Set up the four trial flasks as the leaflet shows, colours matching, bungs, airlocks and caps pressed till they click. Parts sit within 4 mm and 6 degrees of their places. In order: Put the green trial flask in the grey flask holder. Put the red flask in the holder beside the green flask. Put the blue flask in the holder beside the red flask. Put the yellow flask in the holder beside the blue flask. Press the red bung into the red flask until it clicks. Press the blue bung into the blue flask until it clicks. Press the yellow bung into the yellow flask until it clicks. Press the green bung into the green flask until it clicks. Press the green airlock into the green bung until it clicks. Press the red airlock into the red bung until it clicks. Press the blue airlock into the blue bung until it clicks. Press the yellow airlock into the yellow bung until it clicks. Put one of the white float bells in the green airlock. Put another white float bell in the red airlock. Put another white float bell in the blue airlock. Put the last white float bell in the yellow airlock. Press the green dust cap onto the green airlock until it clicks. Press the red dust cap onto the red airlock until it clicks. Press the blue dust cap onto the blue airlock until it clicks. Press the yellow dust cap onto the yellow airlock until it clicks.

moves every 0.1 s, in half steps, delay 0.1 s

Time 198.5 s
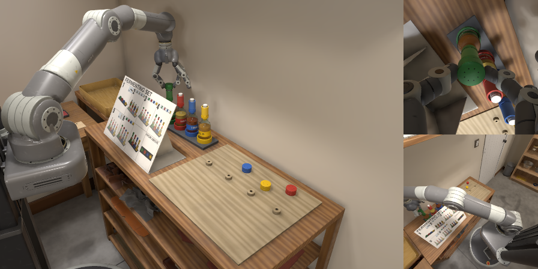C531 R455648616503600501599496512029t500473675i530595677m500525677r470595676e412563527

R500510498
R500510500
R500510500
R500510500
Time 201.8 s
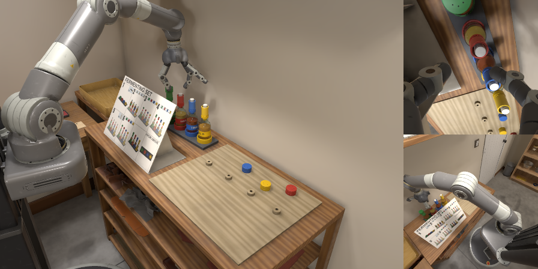C531 R468641593504600500595496532054t500460676i530625657m500538678r470625657e416544512

R554500409496470499500
R556500411496470499500
R556502413496468497500
R558506414496468497500
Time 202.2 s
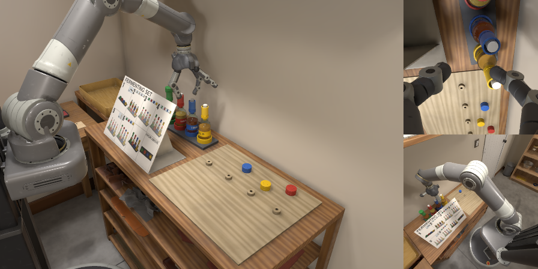C531 R480641573505600499584496554054t500460676i530625657m500538678r470625657e421536501

R559508416496468497500
R563510419496466497500
R565514421496466497500
R566516423496468497500
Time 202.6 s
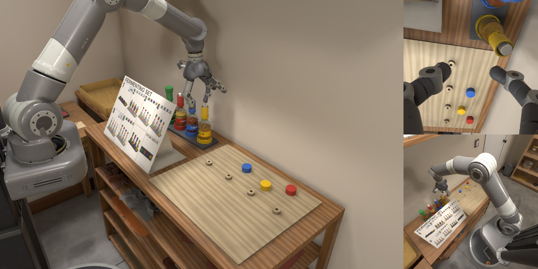C531 R494643554508600498567496574054t500460676i530625657m500538678r470625657e426532492

R566518425496468497500
R568522425499466496500
R570522428499466496500
R571524430499468496500
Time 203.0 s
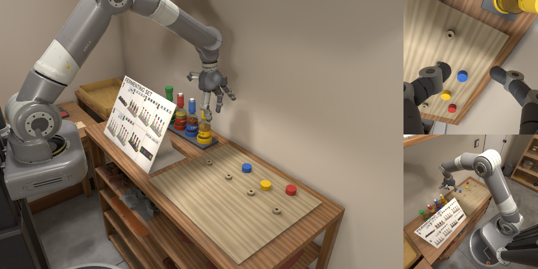C531 R509648537510599499545496589054t500460676i530625657m500538678r470625657e434532484

R575526432499468496500
R575530434498468498500
R577530435499468496500
R576532437501470496500
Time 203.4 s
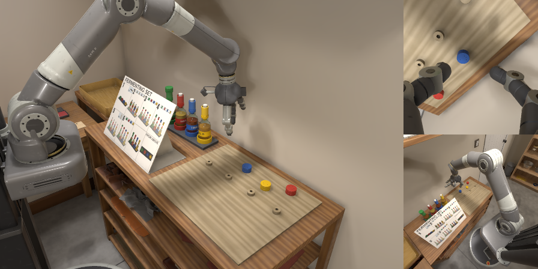C531 R525654522512599500521497598054t500460676i530625657m500538678r470625657e444537476

R576534437501472496500
R578536439501472496500
R578534441501472496500
R578534441501474496500
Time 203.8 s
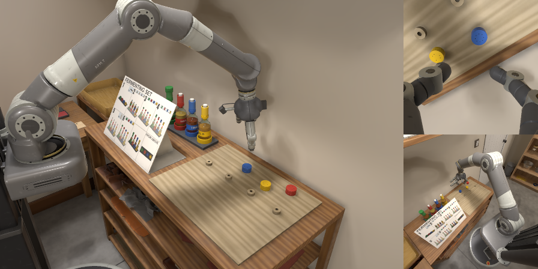C531 R543661508514599503497497600054t500460676i530625657m500538678r470625657e455545468

R578536439501476496500
R578536441503478496500
R578536439503482496500
R577536443501488496500
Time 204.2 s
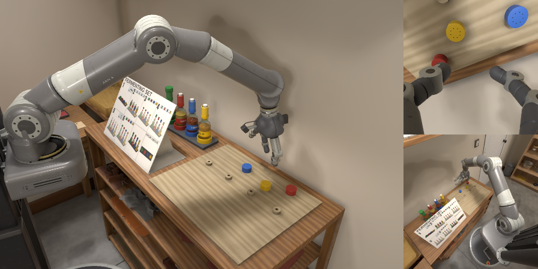C531 R560669495515599507478497597054t500460676i530625657m500538678r470625657e466559460

R573538446
R555536460500498498500
R534532473
R516518488
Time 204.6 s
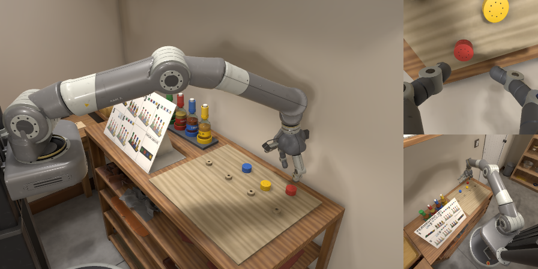C531 R576677483515599508472496596054t500460676i530625657m500538678r470625657e475577455

hold
hold
hold
R500500500
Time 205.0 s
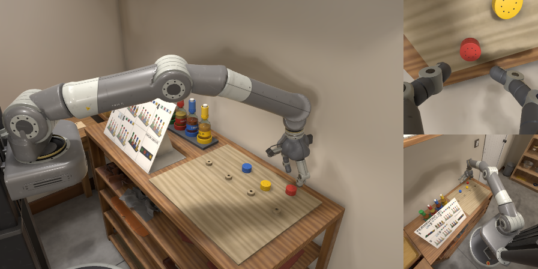C531 R578680482516598508472497596054t500460676i530625657m500538678r470625657e476581455

hold
R500512500
R500532500
R500548502
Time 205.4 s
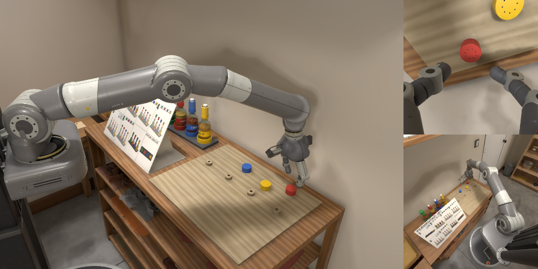C531 R578682482516598508472497596054t500460676i530625657m500538678r470625657e476581455

R500550502
R500542500
R500534500
R500524500t500509500m500492501
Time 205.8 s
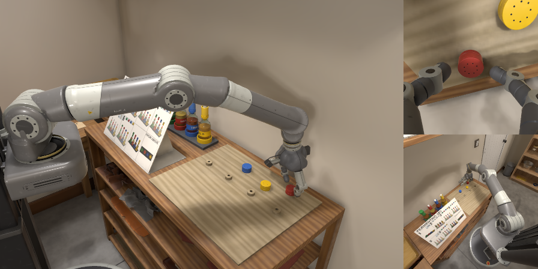C531 R578692482516598508472497596054t500460676i530625657m500538678r470625657e477588455

R500516500t500512500m500489501
R500506500t500512500m500488500
Rt500504499m500495498
Rt500514496i500497503m500479493r500497503
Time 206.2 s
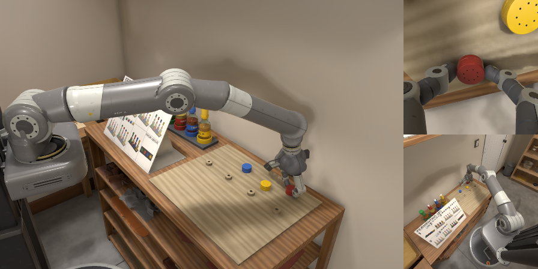C531 R578695482516598508472497596035t500470676i530625657m500528678r470625657e477591455

Rt500525490i500494505m500462483r500494505
Rt500534485i500491508m500452474r500493506
Rr500492506
Rt500533485i500492506m500453474r500492506
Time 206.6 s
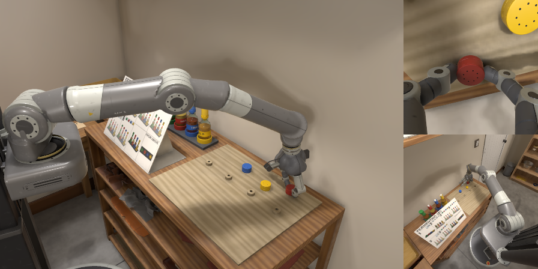C531 R578695482516598508472497596029t500472675i530618663m500525677r470619662e477590455

R498486502i500492506r500492506
R493462507t500532486i500492506r500492505
R478444523500502500500i500493505m500452474r500492505
R457440544i500497502r500492505
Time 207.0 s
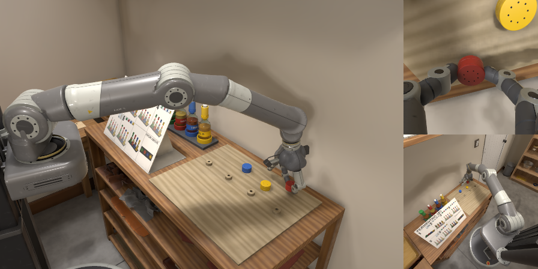C531 R577689483516598508472497596029t500473675i530610669m500525677r470609669e477587455

R444440560500502500500r500492505
R440442564500504500500
R436446565500504502500
R436446565500504502500
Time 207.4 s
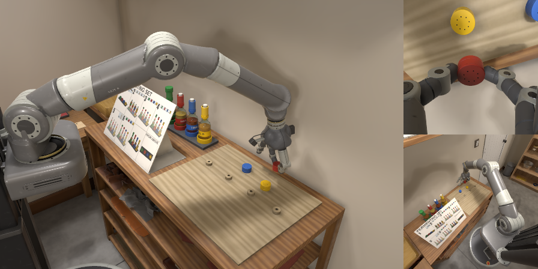C531 R564676496517598508474497597029t500473675i530605672m500525677r470600674e470567460

R437446567500504502500
R437446567500504502500
R437448567500506502500
R437450567500506502500
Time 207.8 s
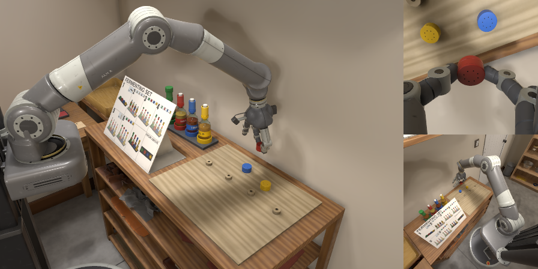C531 R550664511517598507478497597029t500473675i530605672m500525677r470600675e461552466

R435452567500504502500
R435454569500504502500
R435456571500506502500
R433460571500506502500
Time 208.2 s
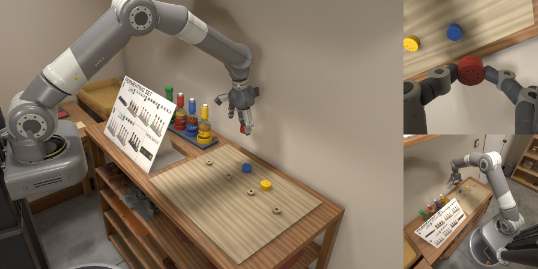C531 R535654527517598507482497598029t500473675i530605672m500525677r470600675e451542473

R433464571500506502500
R432468575500506500500
R432472577500506500500
R430476576500506502500
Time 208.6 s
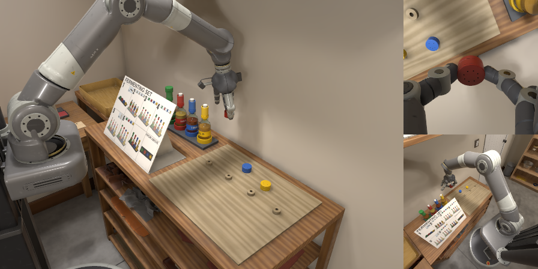C531 R520646543517598506487497599029t500473675i530605672m500525677r470600675e441536480

R432478575500506502500
R432484577500506500500
R429488578500504500500
R429492578500504500500
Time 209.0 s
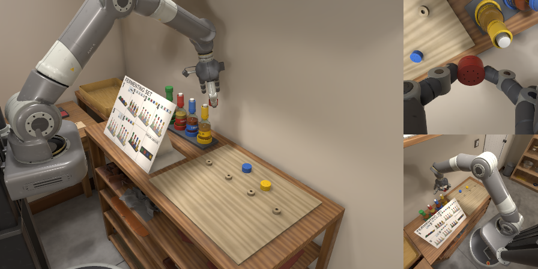C531 R504642561517598505491497600029t500473675i530605672m500525677r470600675e434535488

R431496579500504500500
R429500578500506502500
R429500580
R431500579502504500500
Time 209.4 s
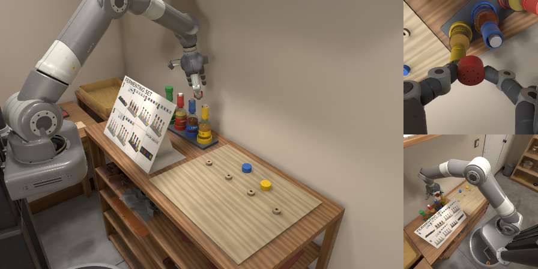C531 R489641578517599504495497600029t500473675i530605672m500525677r470600675e427537497

R430500576
R432502577500502500500
R441508566
R458516548
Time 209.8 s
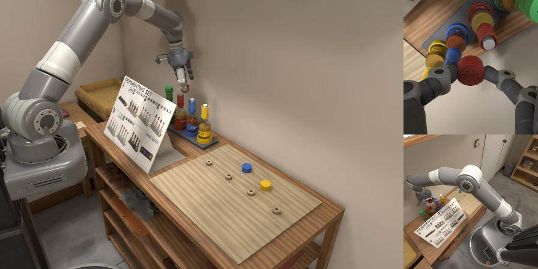C531 R473641596517599503498497600029t500473675i530605672m500525677r470600675e422542507

R476516527
hold
hold
hold
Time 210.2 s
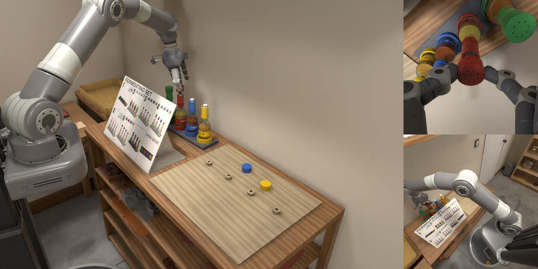C531 R469644601517598503498497600029t500473675i530605672m500525677r470600675e419546512

hold
R500500500
hold
R500504500
R500510500
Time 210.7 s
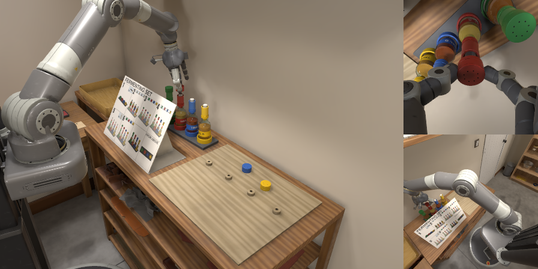C531 R469644601517598504498497600029t500473675i530605672m500525677r470600675e420546512

R500512500
R500510500
R500510500
R500512500
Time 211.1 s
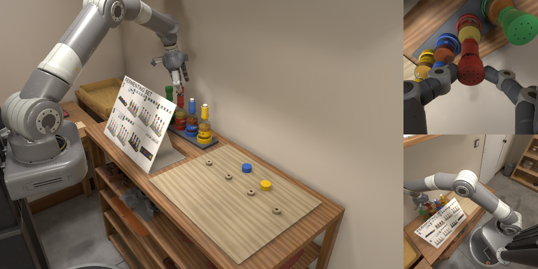C531 R469646601517599504498497600029t500473675i530605672m500525677r470600675e420546512

R500512500
R500510500
R500510498
R500510498
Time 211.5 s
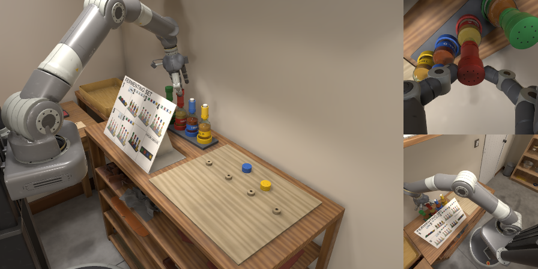C531 R469649601517599504498497600029t500473675i530605672m500525677r470600675e420547513

R500510500
R500510500
R500510500
R500510500
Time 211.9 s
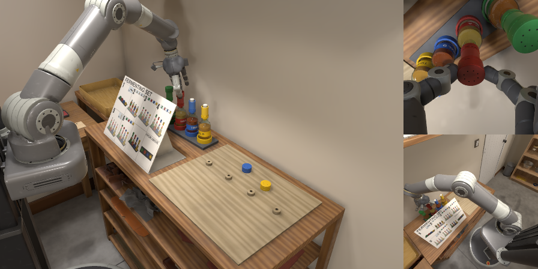C531 R469652601517599504498497600029t500473675i530605672m500525677r470600675e420548513

R500512500
R500516500
R500522500
R500524500
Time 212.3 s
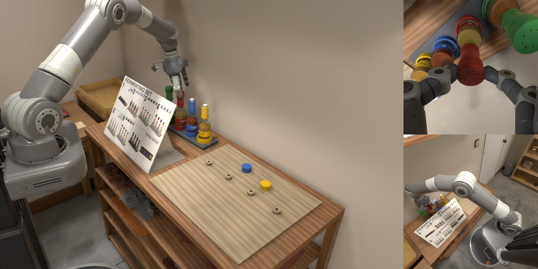C531 R469652601517598504498496600029t500473674i530605672m500525677r470600675e421549514

R500500500
hold
hold
hold
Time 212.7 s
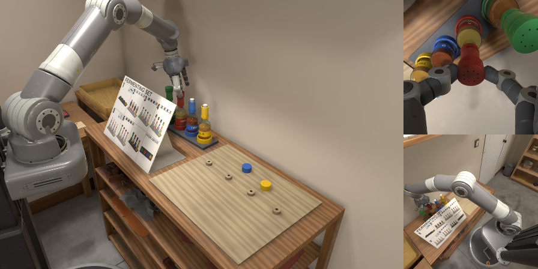C531 R469652601517598504498497600029t500473674i530605672m500525677r470600675e421548514

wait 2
Rt500518494i500501499m500471489
R498500498500498500500t500502500i500501500m500497500
Rt500499500i500501500m500501500
Rt500498500m500502500
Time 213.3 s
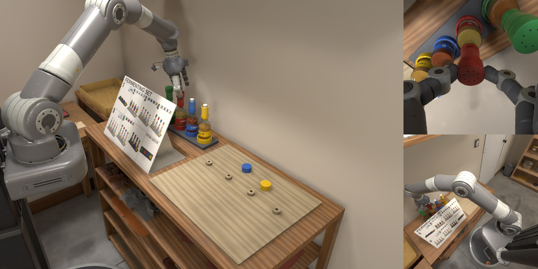C531 R469652601517598504497496600031t500472675i530604673m500526677r470600675e421548513

Rt500497499m500502499
Rt500493500i500504497m500506500r500506497
Rt500490500i500508495m500509500r500514491
Rt500492501i500514490m500507501r500518488
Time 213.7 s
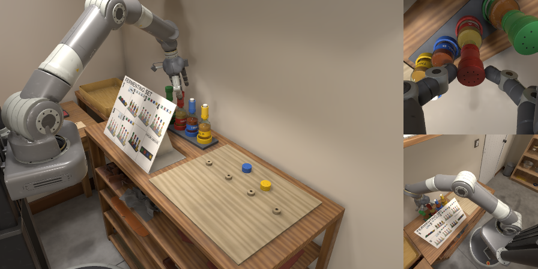C531 R469652601517598504497496600038t500469675i530605672m500530677r470601674e421548513

R500484500t500494501i500512491m500505501r500515489
R500460500i500507494r500511492
R515448484i500507494r500506495
R539456453i500508493r500505496
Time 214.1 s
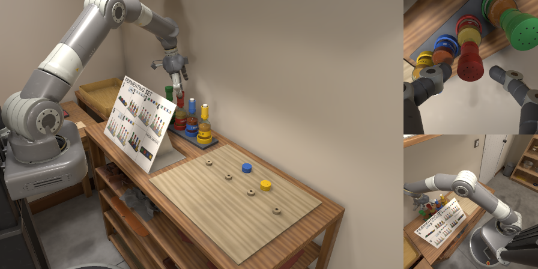C531 R469648601517598504497496600053t500461676i530616664m500537678r470619662e420547512

R559472430500502502500i500507494r500504497
R569488421499502506500
R571498420499500506500
R569500421499500506500
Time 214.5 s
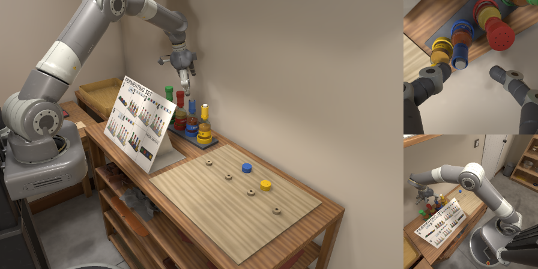C531 R480641587515599504498496600054t500460676i530624658m500537678r470624658e424540503

R567502419499502506500
R569506419499502506500
R569514419499502506500
R569520419499502506500
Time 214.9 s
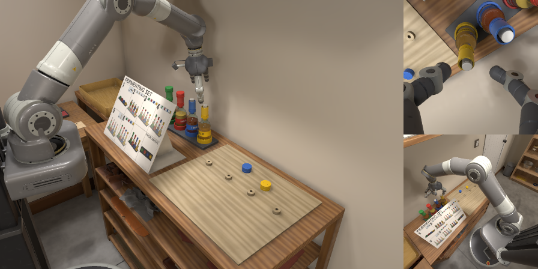C531 R496642569511599504498496600054t500460676i530624657m500537678r470624657e432537494

R569526421499502506500
R566532423499502506500
R564538425499502506500
R562544426499502504500
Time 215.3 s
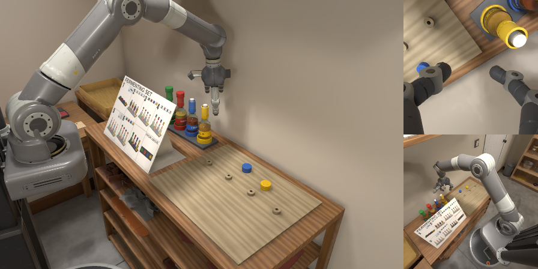C531 R511648552506600503499497600054t500460676i530624657m500537678r470624657e441540487

R561550430501502504500
R559556432501502504500
R557558432499500504500
R557558434500500502500
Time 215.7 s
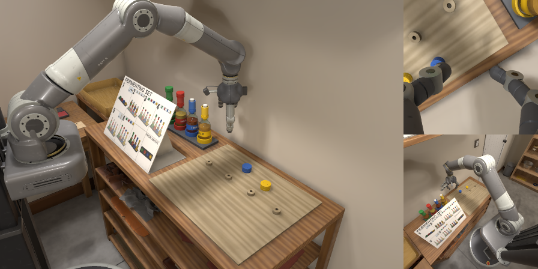C531 R524659536502600504501496600054t500460676i530624657m500537678r470624657e451547481

R556558436500502502500
R554560435
R545556446
R530548464
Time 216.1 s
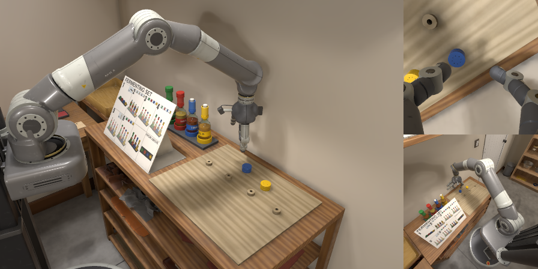C531 R537672521500600503501497600054t500460676i530624657m500537678r470624657e461557476

R517532482
R505514493
R500502498
hold
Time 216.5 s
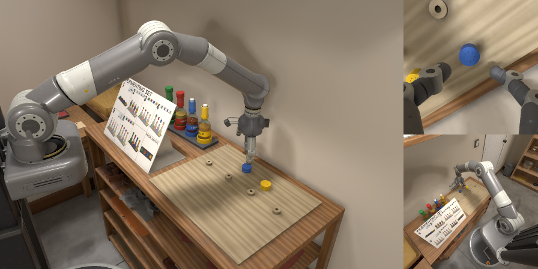C531 R541680516500600503501497600054t500460676i530624657m500537678r470624657e465563474

hold
R500522500
R498544498
R498552498
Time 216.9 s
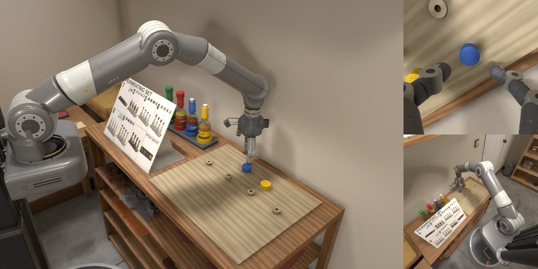C531 R541681516500600503501497600054t500460676i530624657m500537678r470624657e465564474

R500546500
R500538500
R500530500t500504500m500495500
R500518500t500512500m500488500
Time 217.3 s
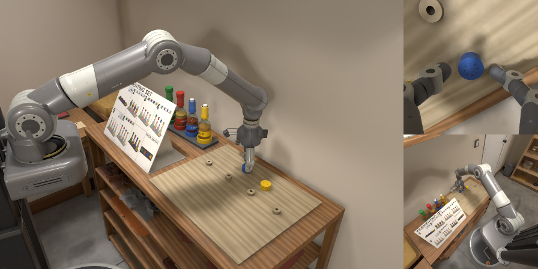C531 R541692516500600503502497600054t500460676i530624657m500537678r470624657e467570475

R500510500m500488500
Rt500512500m500489500
Rt500508498i500498502m500487496r500498502
Rt500519493i500494505m500469487r500493506
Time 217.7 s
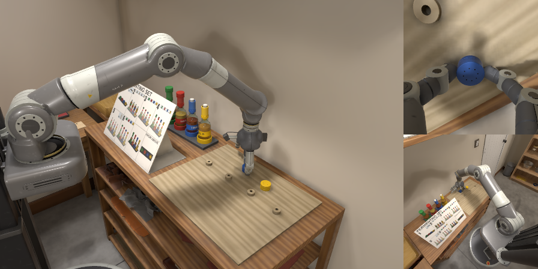C531 R541695516500600503502497600034t500470676i530624657m500527679r470624657e468571475

Rt500529487i500493506m500454475
Rt500527488i500492506m500458478r500492506
Rt500528488i500492506m500457478r500492506
R500494500t500527489i500492506r500492506
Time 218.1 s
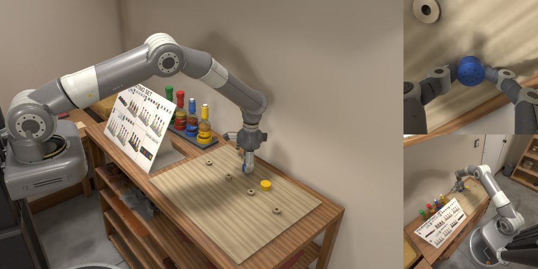C531 R541695516500600503501497600029t500473675i530618663m500525677r470618663e468571475

R500472500i500492505m500456478r500492505
R498446502t500527489i500492505r500492505
R493420507i500492505r500492505
R485406516i500492505r500492505
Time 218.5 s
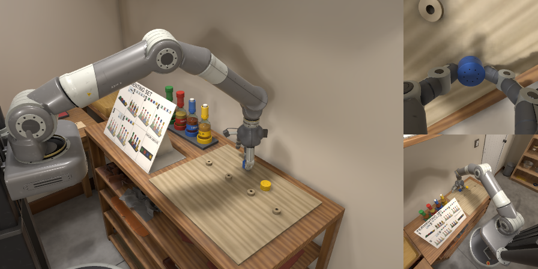C531 R541689516501600503501497600029t500473675i530608669m500525677r470607670e466567474

R476402527500500502500i500492504r500493504
R468406538
R460416551i500495502
R453426560
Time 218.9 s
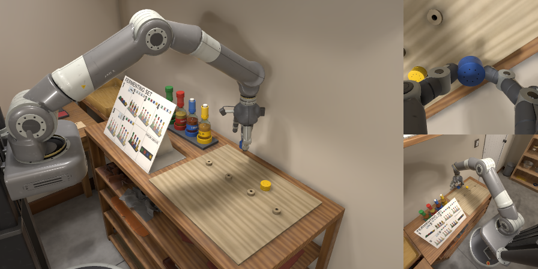C531 R536668521501600504501496600029t500473675i530598675m500525677r470599675e459554475

R445438567i500497501r500498501
R441446570
R438452574
R438458576
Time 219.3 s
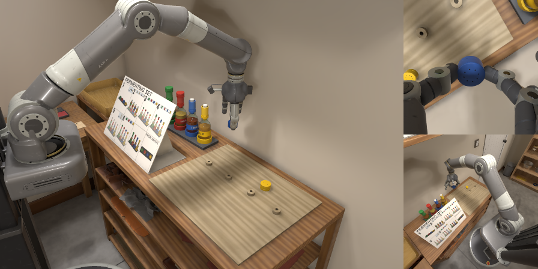C531 R524653536501600504501496600029t500473675i530595676m500525677r470598675e450545480

R438462576
R436466577
R433472579
R433480581
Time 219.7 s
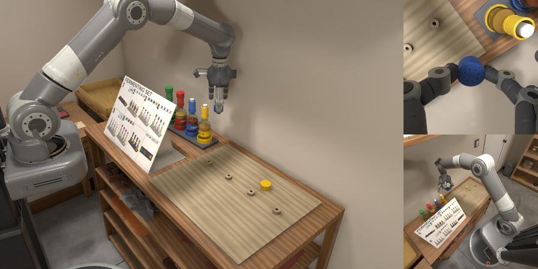C531 R510644553500600503502497600029t500473675i530594676m500525677r470597676e442541487

R433486581
R433492579
R435498579
R438504576
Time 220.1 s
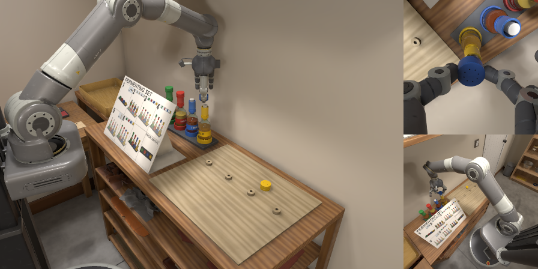C531 R495641571500600503502497600029t500473675i530594676m500525677r470597676e436542495

R451514559
R468518540
R485512518
hold
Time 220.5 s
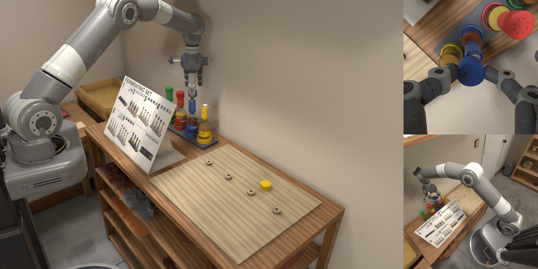C531 R484644584500600503502497600029t500473675i530594676m500525677r470597676e433546503

R500500498
hold
hold
R500504500
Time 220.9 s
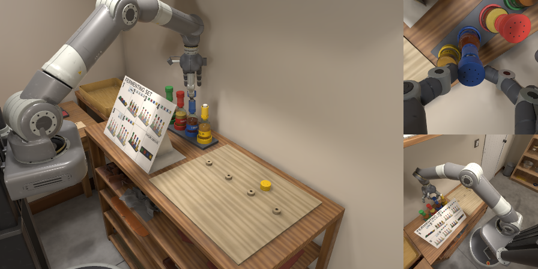C531 R484644585500600503501497600029t500473675i530594676m500525677r470597676e433546503

R502508498
R502512498
R500512500
R500510500
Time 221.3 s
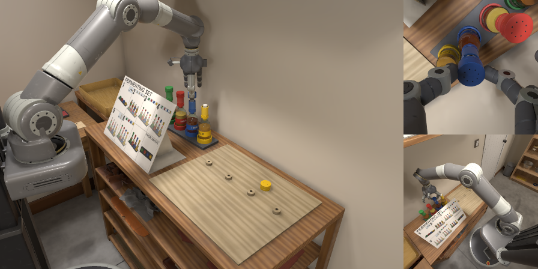C531 R484646585500600503501497600029t500473675i530594676m500525677r470597676e433547503

R500510500
R500510500
R500510500
R500510498
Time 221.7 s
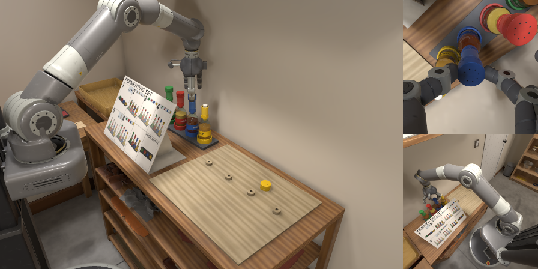C531 R484648585500600503501497600029t500473675i530594676m500525677r470597676e433548504

R500512498
R500512500
R500510500
R500510500
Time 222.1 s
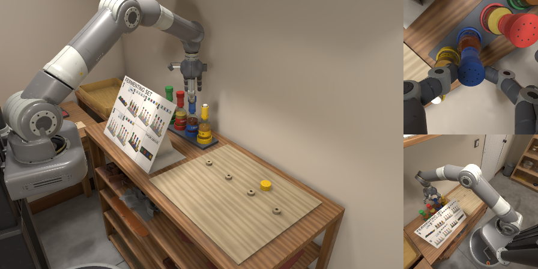C531 R484651585500600503502497600029t500473675i530594676m500525677r470597676e434548504

R500510498
R500512498
R500518500
R500522500
